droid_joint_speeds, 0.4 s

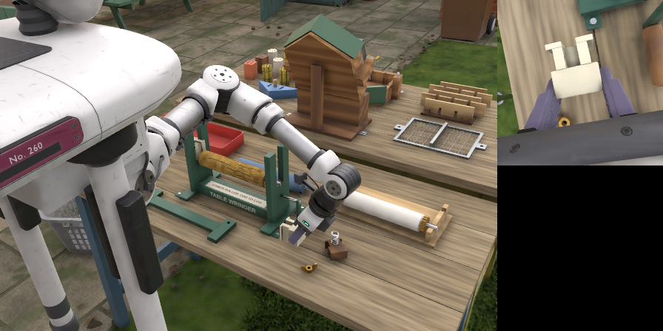R joints -11 98 114 111 87 94 -6, 590 -184 849, 2 49 -87, 100 -4 0, 43. Torso joints 679. Base. Camera -219 -622 1636, 69 49 -53, 55 -83 -6

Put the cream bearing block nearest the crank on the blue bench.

[0.06, -0.13, 0.14, -0.09, 0.13, -0.09, -0.02, 0.41, -0.001, 0.000, 0.000, 0.000]
